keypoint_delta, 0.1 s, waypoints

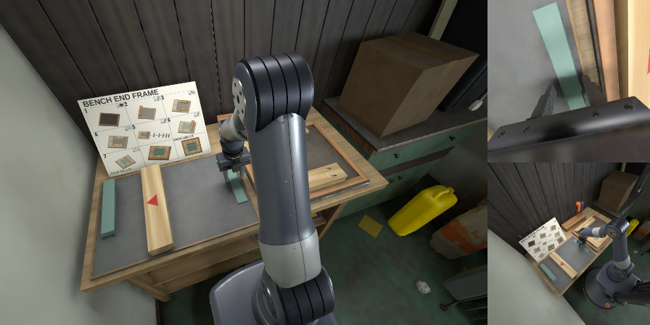R -36 631 486, 0 100 0, 94 0 34, 50. Base. Head -20 49. Camera 680, 0 75 66, 100 0 0

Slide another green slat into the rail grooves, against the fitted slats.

R496526508500500500500500500 B500500501 E504495
